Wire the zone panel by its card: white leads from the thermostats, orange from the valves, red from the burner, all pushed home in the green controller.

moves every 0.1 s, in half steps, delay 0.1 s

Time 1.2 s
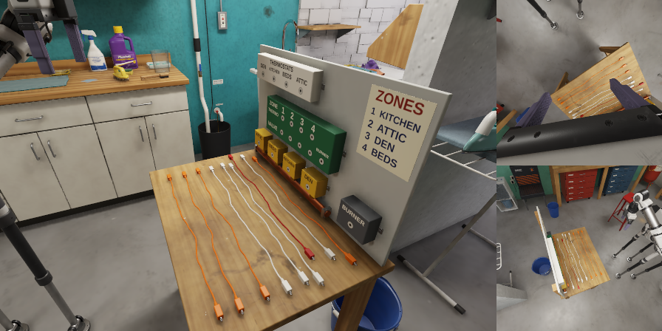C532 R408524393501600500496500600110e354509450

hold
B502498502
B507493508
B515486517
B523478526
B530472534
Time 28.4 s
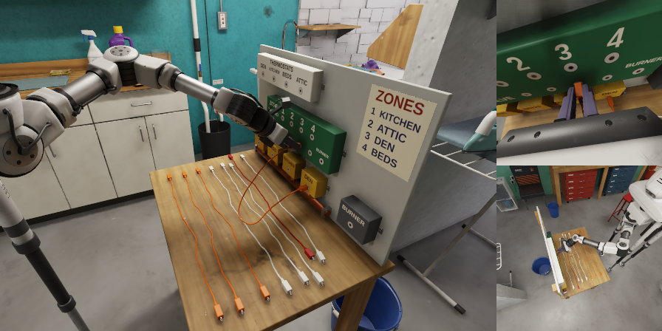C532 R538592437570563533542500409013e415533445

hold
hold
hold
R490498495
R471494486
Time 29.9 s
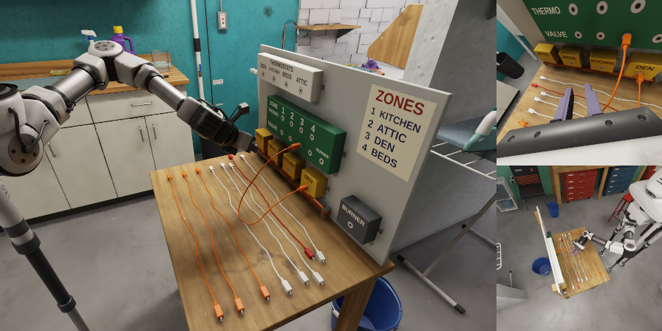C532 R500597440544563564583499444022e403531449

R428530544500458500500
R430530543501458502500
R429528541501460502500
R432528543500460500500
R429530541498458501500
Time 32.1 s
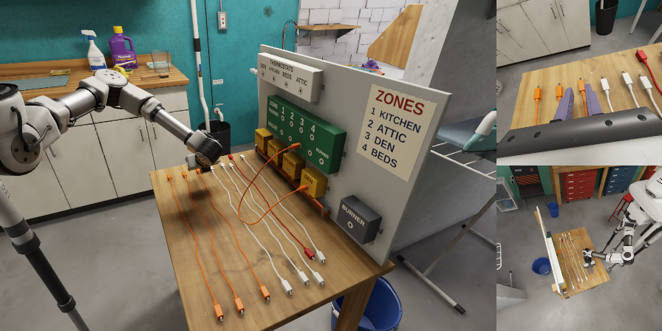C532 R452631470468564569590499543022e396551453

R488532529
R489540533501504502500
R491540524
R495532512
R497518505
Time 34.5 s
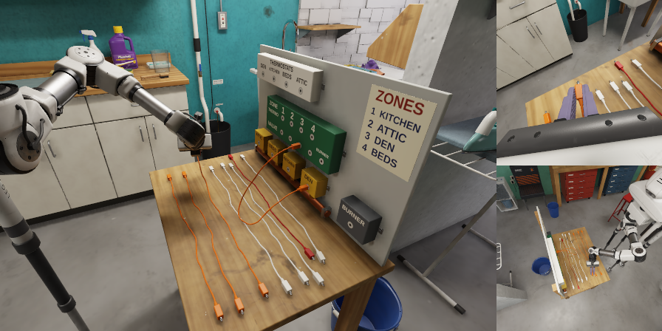C532 R454611474495564577600500507013e380529451

R554442466501540502500e476492497
R570468457500540500500
R580488454500542500500
R583508451500542500500
R583520451500540500500e537508503
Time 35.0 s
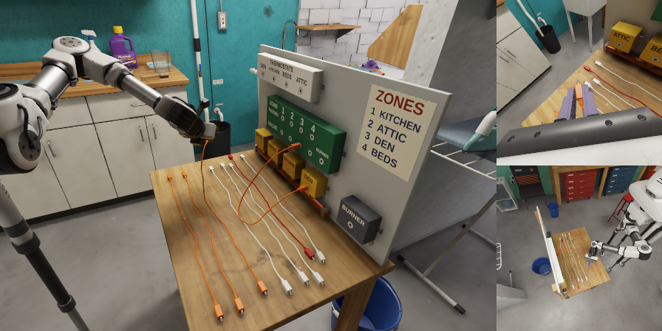C532 R470601464522564574596500471013e381529451

R581528451499540498500
R580532454500542500500
R578534454500542500500
R578534454500540500500e539522503
R577536453500540500500
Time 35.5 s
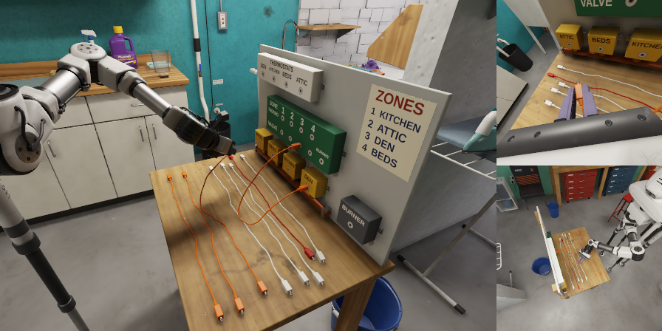C532 R491608451547563561579500438013e391534452

R578534454500542500500
R579536456499542498500
R580534462499540498500e537526499
R583532478500536500500e544518494
R585526498500530500500e548514491
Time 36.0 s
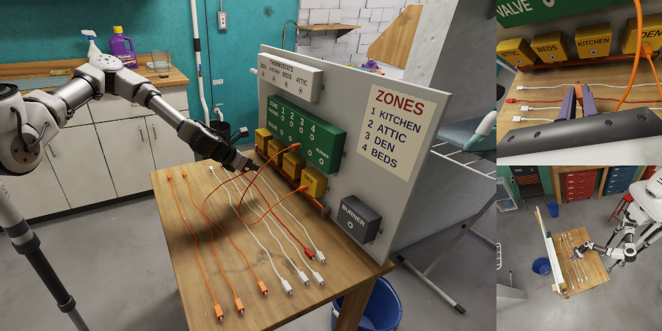C532 R512617441566563541552500415013e401541451

R576520514500518500500e545514490
R559510521e539508490
R532502515
R511498507
hold
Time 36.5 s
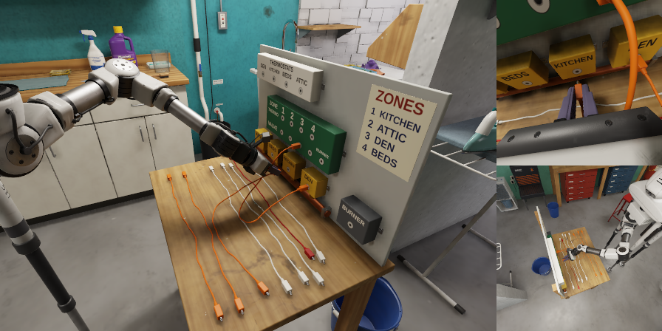C532 R526621443570563533542501409013e409543449

R501500502
hold
hold
hold
R507500502
R516502503
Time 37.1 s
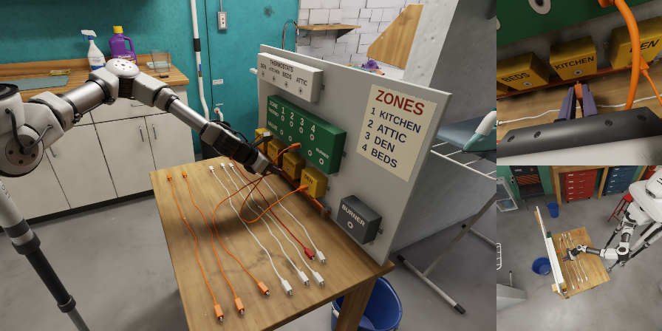C532 R526621444570563533542501409013e410543449

R522502504
R521500506
R517498507
R514498506
R514500506
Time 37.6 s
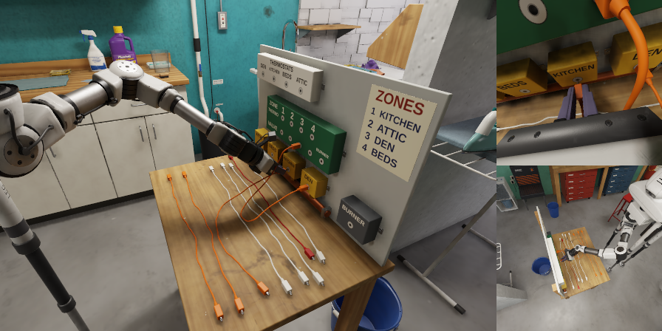C532 R531621445570563533543501409013e413544448

R515500508
R520500510499500498500
R522500510e517498493
R524500511e518498492
R522500510e511506496
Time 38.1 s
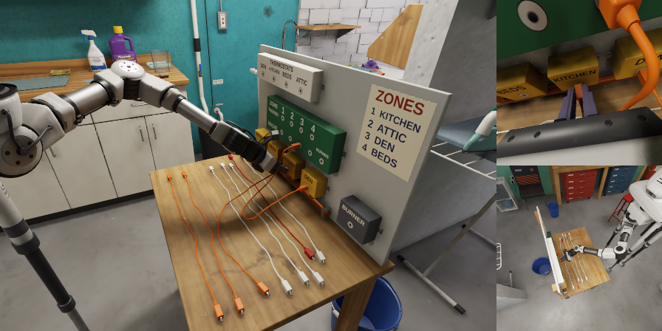C532 R533621446570564533543500410013e416543447

R519500509e508512500
Re510506497
hold
hold
R509500503
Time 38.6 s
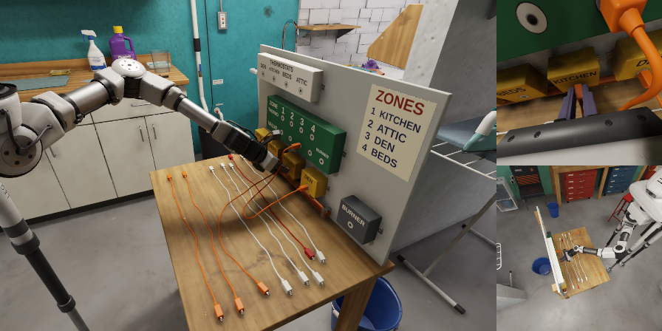C532 R533621446569564533543500410013e416542447

R500498500
R497498499
hold
hold
R499498498500500500510
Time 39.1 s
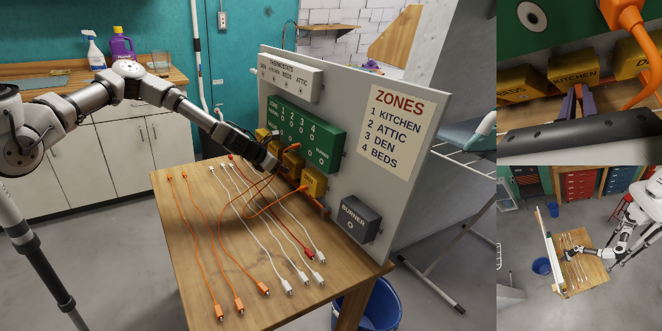C532 R533621446570563533542500409013e415543448

R499498498500500500509
hold
hold
R497498499
hold
R496500499
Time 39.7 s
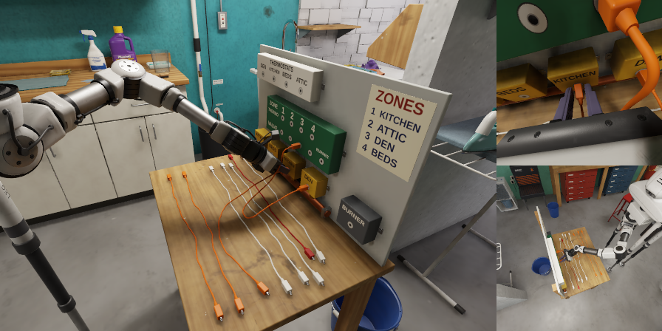C532 R533621446570563533542500409022e415543448

R481492491
R461482483
R435470472e449470512
R417462461500502500500e435460512
R408458454500512500500e418454511
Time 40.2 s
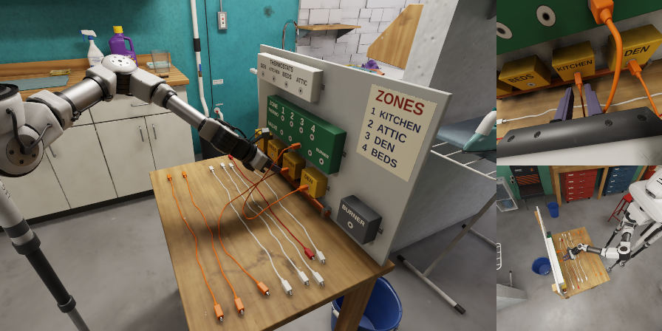C532 R521615440571563533542500409022e404538450

R408464447501526502500e401468512
R414472439499536503500e396484510
R419480429499540503500e401498506
R427490416499542503500e415510504
R435496405498542501500e430516503
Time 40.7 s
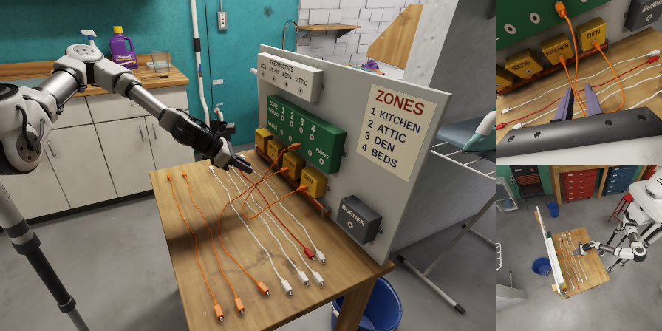C532 R499608423576563511514501401022e380534452

R447504399498542501500e458504501
R460510393500542500500e485506500
R479516387501542502500e516516503
R495516384499542503500e545512503
R512516385499540503500e572498502
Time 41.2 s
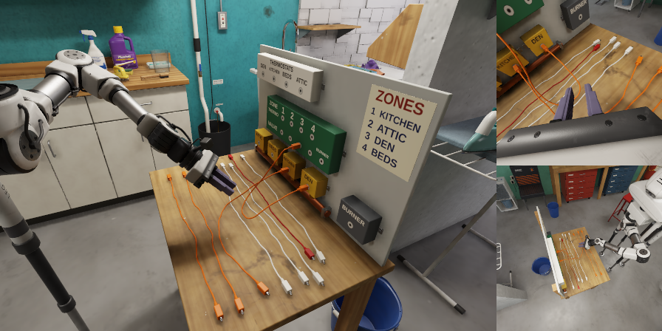C532 R491609395575564483477500403022e379537453

R523516388500540500500e593490496
R535516392500542500500
R541518397500542500500
R544524400498540501500
R541536403499540503500e623482457
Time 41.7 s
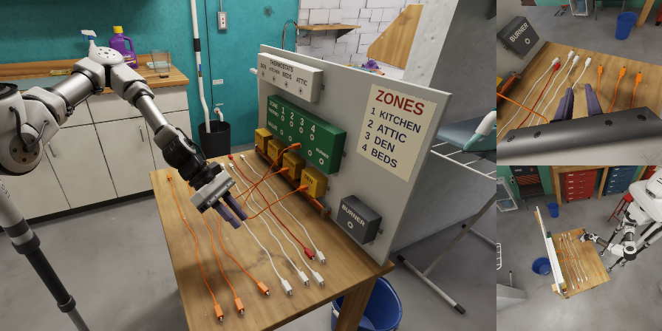C532 R499615368564564457444500417022e406535449

R538552413501540502500e620484450
R533562427500538500500e611498446
R524564450500526500500
R514554472
R507532489500502500500
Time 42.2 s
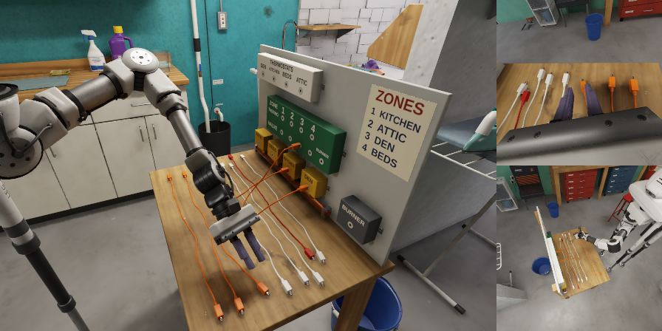C532 R507629351549564442424499435022e429537439

R503510497
hold
hold
hold
hold
R504506492
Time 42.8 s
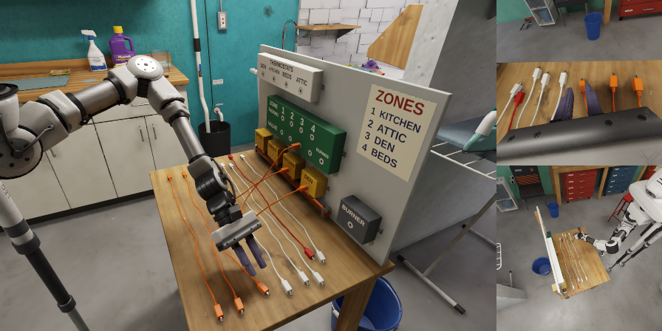C532 R507631351550564442424500435022e430539439

R508514485500502500500
R512528477
R513538475502502499500
R509538481
R503528491
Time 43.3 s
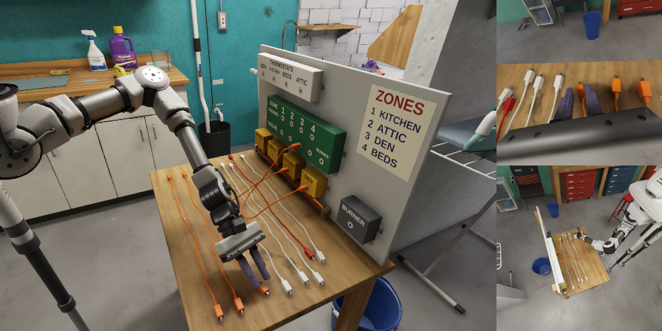C532 R510638346549564441423500436022e434548437

R501516497
hold
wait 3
R500500500500500500478
hold
hold
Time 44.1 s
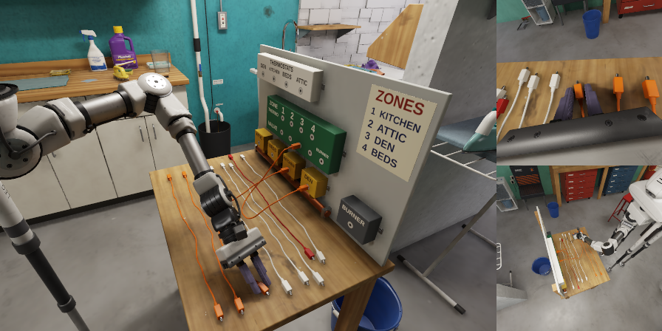C532 R510640346549564441423500436022e435550437

hold
hold
hold
R500490500
R501470502
R498444507500494500500
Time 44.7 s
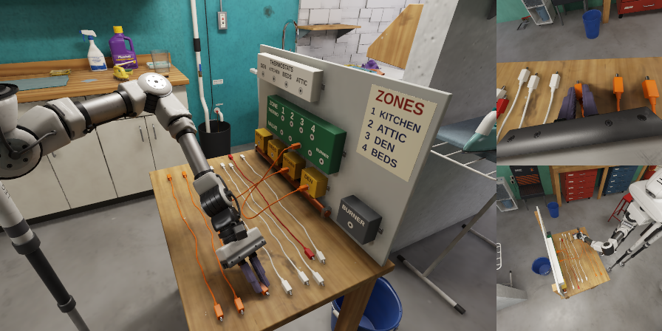C532 R510638346549564441423500436013e434548437

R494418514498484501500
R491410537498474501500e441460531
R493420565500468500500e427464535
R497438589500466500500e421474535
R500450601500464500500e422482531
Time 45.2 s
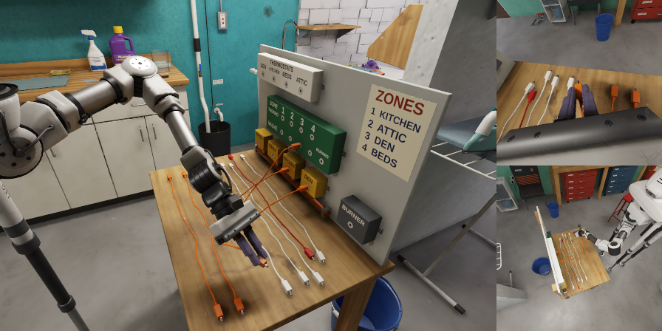C532 R508619356559565452437500422013e419538445

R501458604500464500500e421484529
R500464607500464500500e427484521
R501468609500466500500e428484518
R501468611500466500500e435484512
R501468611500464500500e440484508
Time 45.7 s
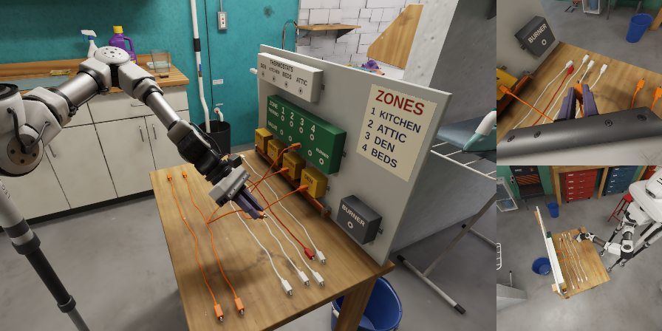C532 R508609383571565472464500407014e400533450

R499470609500464500500e445484505
R499468609500464500500e451484503
R499468611500464500500e458480499
R499468611502464499500e461480497
R499470609502464499500e463502503
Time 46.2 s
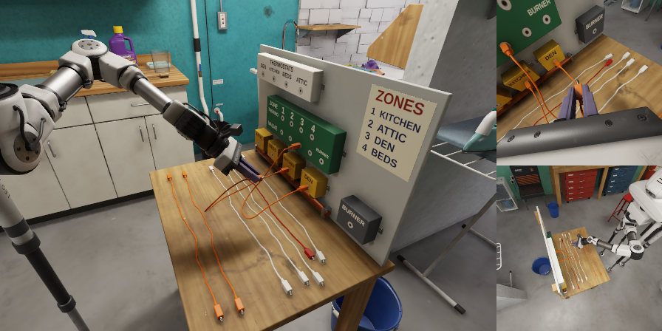C532 R508601412576565496496499400013e388528450

R498468608500464500500e464516507
R499470609500464500500e474510504
R501472611500466500500e485496498
R505472610502466499500e497488497
R519480601500468500500e516496499
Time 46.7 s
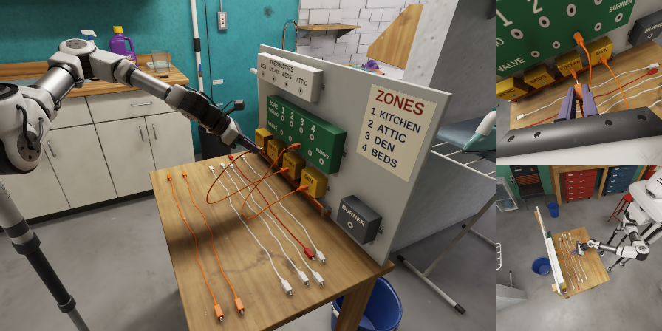C532 R508593441573565520527499404013e382529450

R546494586500474500500e546508500
R560504563500482500500e559516500
R556506539e554516500
R537502518502498499500e535510499
R516500505e516504499
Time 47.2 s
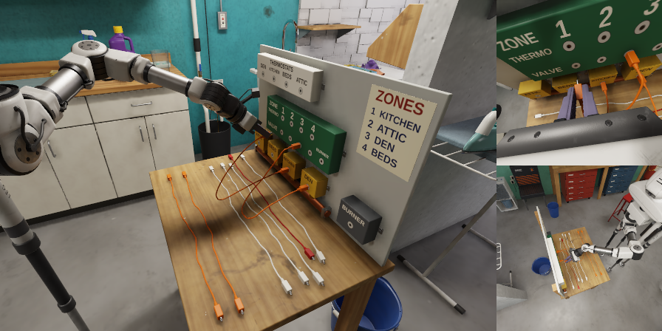C532 R519592458568566532543500410013e394531450

R504500501e502500499
hold
hold
hold
hold
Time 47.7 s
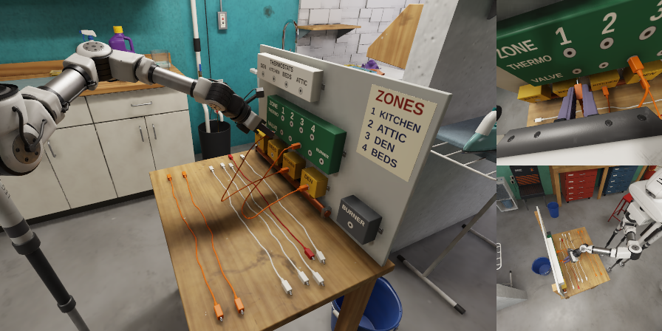C532 R520592459569565532543500410013e394531450

R506500500495500510500
R511500503490500522500
R516498503489500524500
R513498502490500520500
R512498505
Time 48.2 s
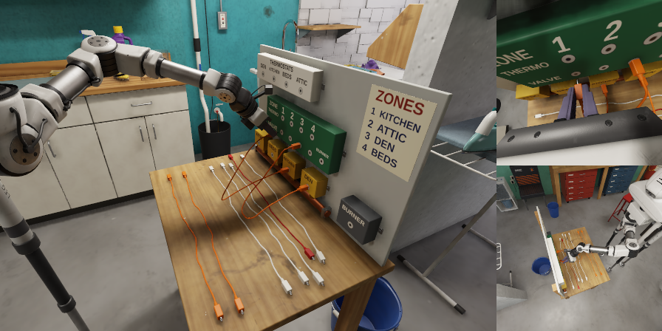C532 R523592459558577527542500409013e402527448

R513498507
R514500506
R514500506
R513500507
R515500508
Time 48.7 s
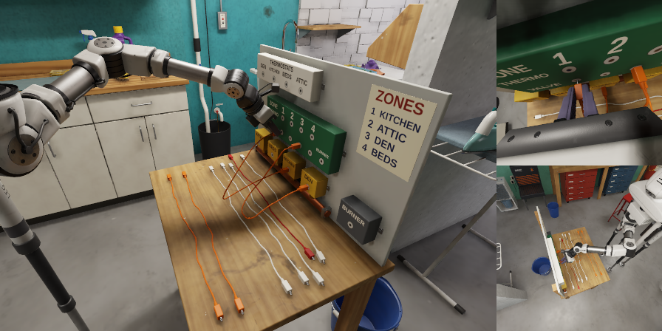C532 R525592460556578526543500410013e405528447

R523500512502500499500
R528500514
R530500516
R530502516
hold
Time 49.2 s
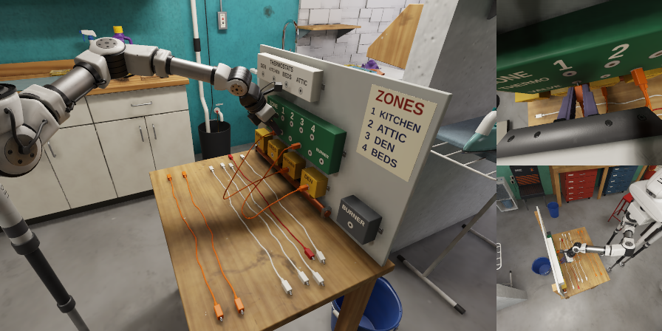C532 R527592461554580526543500410014e407529447

hold
R523504512
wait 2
R525504513
R529504514
hold
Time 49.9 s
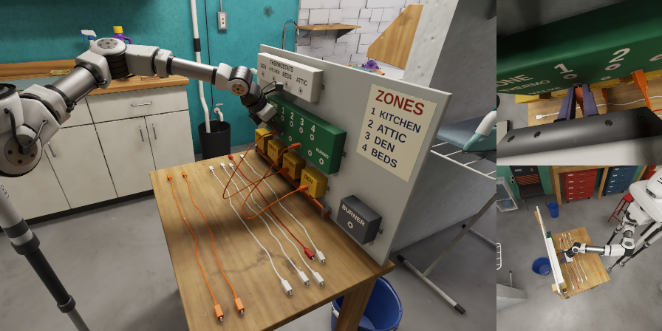C532 R528592461554580526543500410014e408529447

hold
R523506512
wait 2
R527506512
R529506514
hold
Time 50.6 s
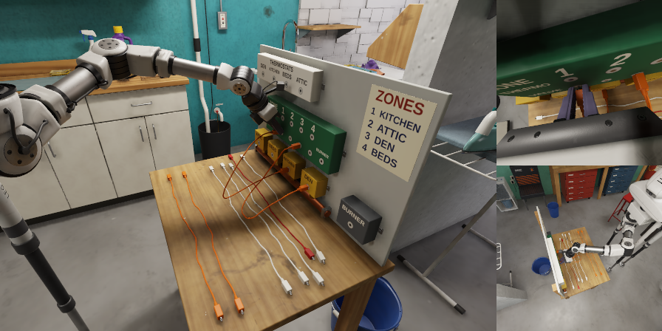C532 R528592462554580526542500409013e409529446

hold
hold
R486502496
R449498476e439486513
R411496457499506498500e407490519
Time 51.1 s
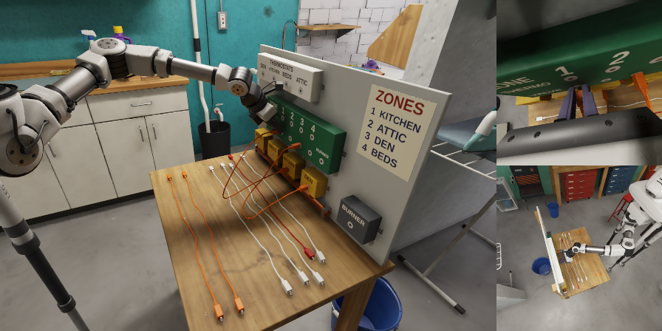C532 R525592460556578527543500410013e403528448

R400486443499512498500e400490515
R409500430499518498500e408510514
R423512415499520498500e418526513
R431518406499522498500e432524509
R433518401499522498500
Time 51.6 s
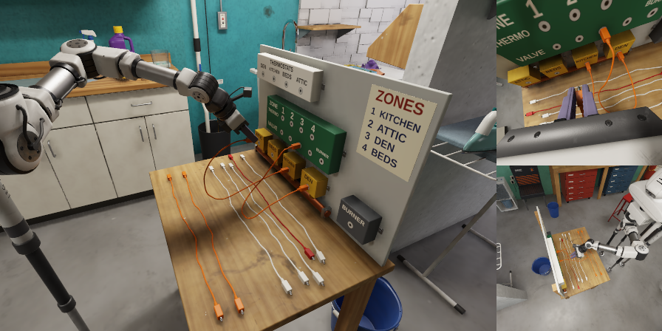C532 R503592441562576518529499404013e381531451

R437520400499522498500
R441524399499522498500
R445528398499522498500
R449534399501522497500
R457548402501522497500
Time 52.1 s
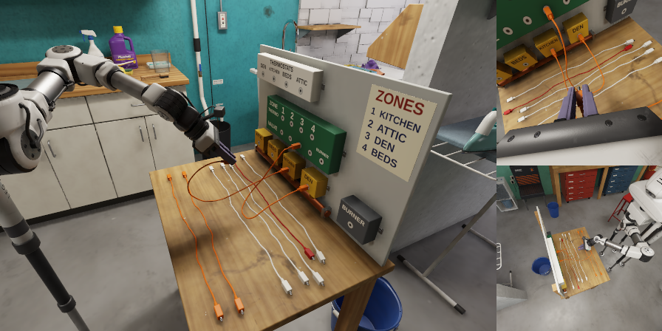C532 R488597414567574506510500400013e371535452

R469564409499522498500
R489582426499522498500e527570512
R508598445499522498500e535578512
R520608462499522498500
R523608474501522497500
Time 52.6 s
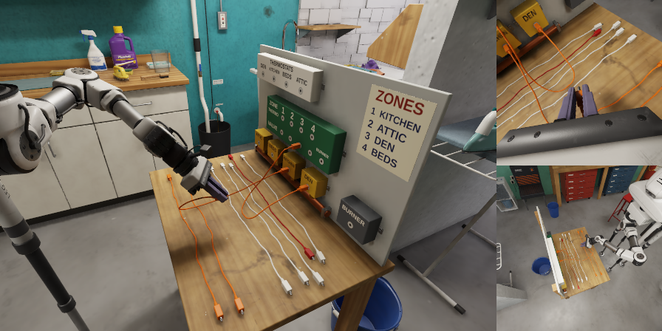C532 R487619397569572493490499400013e378554454

R518592484501514497500e527566498
R512570492500506500500e518550497
R508552498500502500500e509544495
R502542499e501536496
R500534500
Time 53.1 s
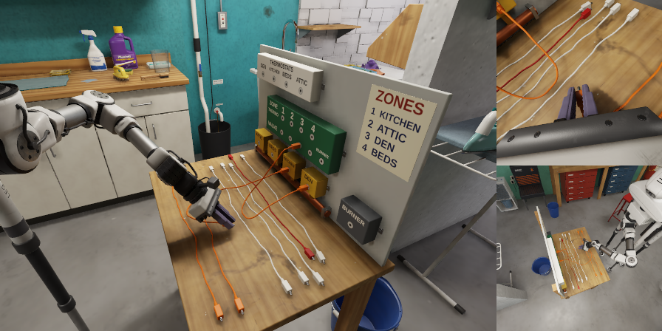C532 R490637394569572488483500401013e381568454

R500522500
R501512502
hold
hold
R499506503501500502510
R499504503501500502509
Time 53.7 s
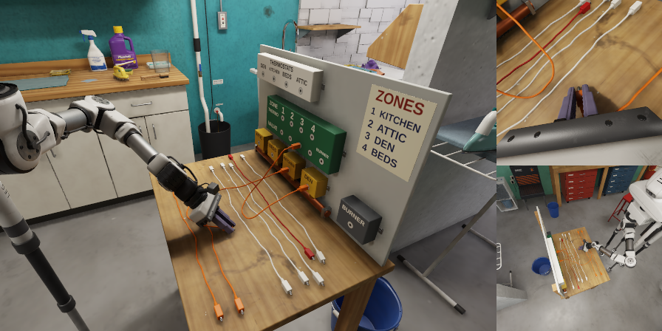C532 R490639394570571488483500401013e381570453

hold
hold
R494502502498500492500e465540490
R489502497495500483500e431572480
R485506498496500487500e434568477
R483510499e459540484
